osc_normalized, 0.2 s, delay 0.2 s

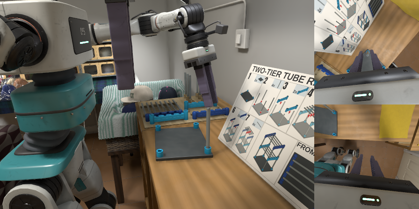R 300 -365 338, 0 0 -100, 1 -100 0, 30. L 523 -83 193, 20 -16 -97, -62 -78 0, 30. Base. Camera 333 -706 406, 4 95 -32, 100 -6 -6

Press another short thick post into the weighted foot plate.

[0.000, 0.000, 0.000, 0.000, 0.000, 0.000, 0.54, 0.066, 0.267, 0.034, 0.002, 0.014, 0.125, 0.54, 0.000, 0.000, 0.000]
